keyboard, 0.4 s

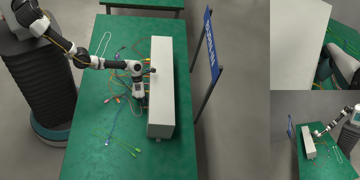R 101 1304 840, 30 95 -3, -8 0 -100, 0, tips 18 35 107, 19 54 108, 7 44 65, -10 40 58, -21 40 53. Base. Camera 1344, 3 82 57, 100 -3 0

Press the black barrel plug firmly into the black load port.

> d4 r2 w1 middle 0 1 -1 ring -1 1 -1 little 0 1 -1
